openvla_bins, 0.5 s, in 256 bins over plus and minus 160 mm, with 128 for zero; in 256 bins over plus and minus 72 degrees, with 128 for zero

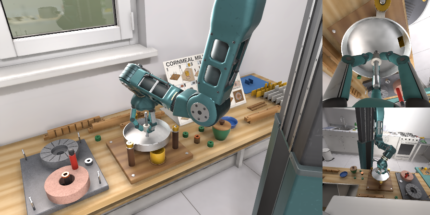R -56 74 949, 2 87 49, -42 45 -79, 19, tips 0 -18 152, 16 9 152, -15 8 152. Base. Camera 633, -2 -87 -50

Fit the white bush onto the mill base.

128 144 137 128 128 128 7 128 128 128 128 128 128 127 127 129 128 128 128
